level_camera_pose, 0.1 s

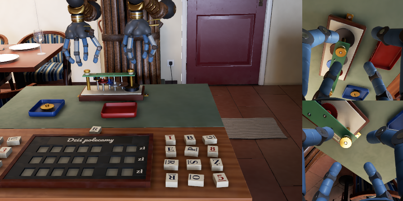R -336 386 1500, 1 100 1, -100 1 7, 88, tips 0 -59 179, 48 0 179, 0 48 179, -48 0 179. L -67 377 1483, 1 100 0, 87 -1 -49, 87, tips 0 59 179, 48 0 179, 0 -47 179, -48 0 179. Base. Camera 1337, -1 37 93, 100 3 0
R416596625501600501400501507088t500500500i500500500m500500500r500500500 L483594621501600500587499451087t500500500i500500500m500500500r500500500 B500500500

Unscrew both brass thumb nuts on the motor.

R418601627501600500411501545066t500513500i487500500m500487500r513500500 L477598624500600500557500418065t500487500i487500500m500513500r513500500
